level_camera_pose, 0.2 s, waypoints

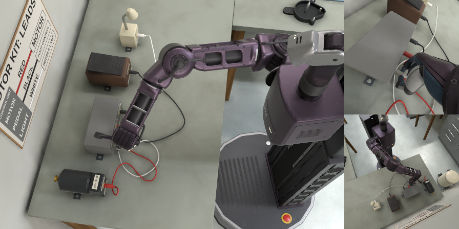R -211 1223 445, -32 91 -27, 19 34 92, 1, tips 13 29 89, 15 48 92, 6 37 53, -8 36 47, -18 35 43. Base. Camera 2079, -2 91 41, 100 3 0
R447806361468591473519534592001t500500500i500500500m500500500r500500500l500500500 B500500500

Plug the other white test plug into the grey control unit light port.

R448806361468591473519534592000t503518489i504481486m500500501r499500500l500500501
